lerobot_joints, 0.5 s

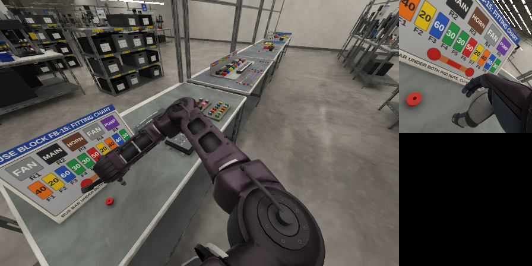R joints 92 28 -114 104 47 -73 106, 538 -74 89, 0 1 -100, 96 -27 0, 43, tips 13 12 105, 20 67 105, 5 67 105, -9 34 55, -18 33 50. Torso joints 760. Base. Head -49 41. Camera 107 -65 589, 50 -56 -66, -75 -66 0
{"j1.pos": 92.1, "j2.pos": 28.4, "j3.pos": -114.0, "j4.pos": 104.3, "j5.pos": 46.7, "j6.pos": -72.8, "j7.pos": 105.7, "grip.pos": 53, "thumb_x.pos": 12.9, "thumb_y.pos": 11.7, "thumb_z.pos": 104.8, "index_x.pos": 19.7, "index_y.pos": 66.9, "index_z.pos": 104.9, "middle_x.pos": 5.5, "middle_y.pos": 67.0, "middle_z.pos": 104.9, "ring_x.pos": -8.6, "ring_y.pos": 34.3, "ring_z.pos": 55.5, "little_x.pos": -18.1, "little_y.pos": 33.0, "little_z.pos": 50.0, "t1.pos": 760.4, "forward.pos": 0.0, "left.pos": 0.0, "turn_left.pos": 0.0, "pan.pos": -48.7, "tilt.pos": 41.2}

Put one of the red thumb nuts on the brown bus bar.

{"j1.pos": 91.9, "j2.pos": 8.8, "j3.pos": -120.8, "j4.pos": 90.7, "j5.pos": 53.3, "j6.pos": -72.2, "j7.pos": 117.0, "grip.pos": 53, "thumb_x.pos": 13.0, "thumb_y.pos": 11.8, "thumb_z.pos": 104.8, "index_x.pos": 19.4, "index_y.pos": 67.7, "index_z.pos": 104.9, "middle_x.pos": 5.5, "middle_y.pos": 67.3, "middle_z.pos": 105.0, "ring_x.pos": -8.6, "ring_y.pos": 34.2, "ring_z.pos": 55.0, "little_x.pos": -17.8, "little_y.pos": 32.6, "little_z.pos": 49.7, "t1.pos": 760.2, "forward.pos": -0.1, "left.pos": 0.1, "turn_left.pos": 0.0, "pan.pos": -48.6, "tilt.pos": 41.2}
